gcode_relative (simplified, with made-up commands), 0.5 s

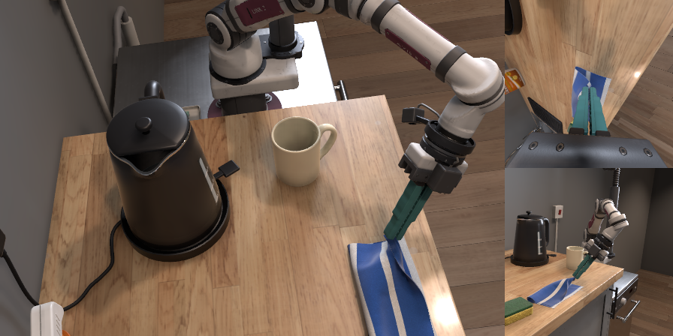R 483 206 50, 31 -45 -84, -7 87 -49, 2. Camera 958 22 816, -64 -2 -77, 9 99 -10

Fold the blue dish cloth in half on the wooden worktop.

G91 G1 X-7.2 Y15.2 Z-22.6 A-0.1 B-0.1 C0.0 S20.3
